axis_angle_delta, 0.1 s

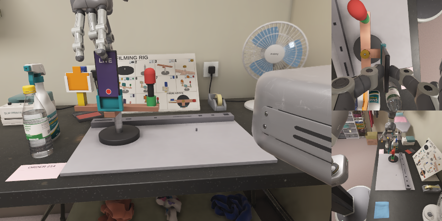R 632 245 301, -15 -9 -99, -85 51 8, 2, tips 0 -15 175, 30 103 174, 0 11 178, -30 94 177. Camera -33 357 330, 87 -39 -30, -42 -91 -2

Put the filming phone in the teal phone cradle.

position: 0.0 0.0 -0.2; rotation: 0.38 -0.92 -0.12 0.1; gripper: 0.0; thumb: 0.0 1.9 -0.9; index: 0.0 0.5 -0.4; middle: 0.0 -2.9 -1.5; ring: 0.0 0.1 -0.1
